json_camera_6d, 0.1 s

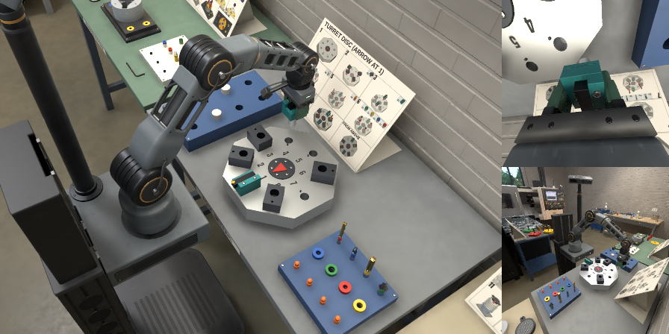R 135 -176 1423, -1 63 78, -53 -67 53, 48. Base. Camera 1153, 2 -62 -78
{"arm": {"position": [0.135, -0.176, 1.423], "rotation": [-0.850, 0.403, -0.339, -0.527, -0.668, 0.526], "gripper": 0.048}, "base": [0.000, 0.000, 0.000]}

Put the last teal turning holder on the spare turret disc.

{"arm": {"position": [0.161, -0.144, 1.387], "rotation": [-0.850, 0.403, -0.338, -0.526, -0.667, 0.528], "gripper": 0.038}, "base": [0.000, 0.000, 0.000]}
